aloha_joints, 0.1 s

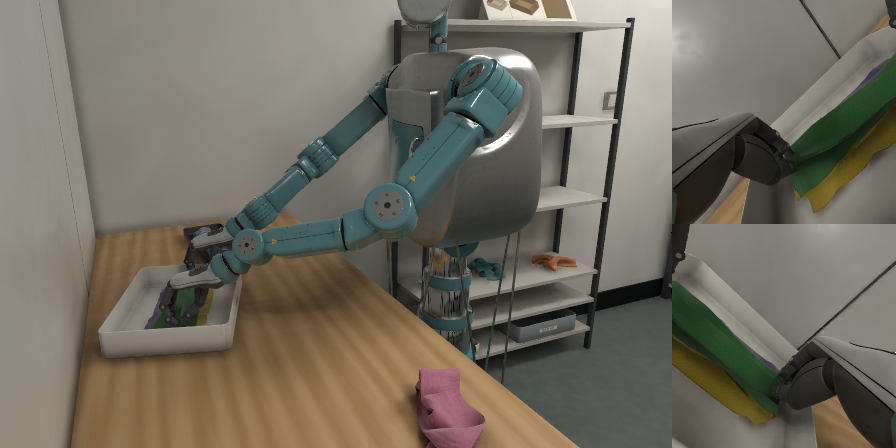R joints 55 8 -77 56 -6 -54 86, 635 -80 48, 31 -4 -95, 94 -14 32, 0, tips 15 41 123, 20 54 125, 4 52 124. L joints 45 11 -43 50 5 -28 35, 671 149 45, 31 -4 -95, -94 13 -31, 0, tips 16 -42 123, 22 -56 125, 5 -54 124. Torso joints 367. Base. Camera 585 1168 532, -23 -93 -29, -97 24 -2
[0.790, 0.191, -0.748, 0.881, 0.092, -0.491, 0.605, 0.00, 0.016, -0.042, 0.123, 0.022, -0.056, 0.125, 0.005, -0.054, 0.124, 0.951, 0.142, -1.345, 0.986, -0.108, -0.942, 1.502, 0.00, 0.015, 0.041, 0.123, 0.020, 0.054, 0.125, 0.004, 0.052, 0.124, 0.367, 0.000, 0.000, 0.000]

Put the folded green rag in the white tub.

[0.831, 0.195, -0.793, 0.852, 0.176, -0.523, 0.579, 0.06, 0.015, -0.035, 0.124, 0.021, -0.058, 0.125, 0.005, -0.059, 0.125, 0.968, 0.131, -1.332, 0.959, -0.036, -0.934, 1.445, 0.04, 0.015, 0.036, 0.124, 0.021, 0.058, 0.125, 0.004, 0.058, 0.125, 0.367, 0.000, 0.000, 0.000]
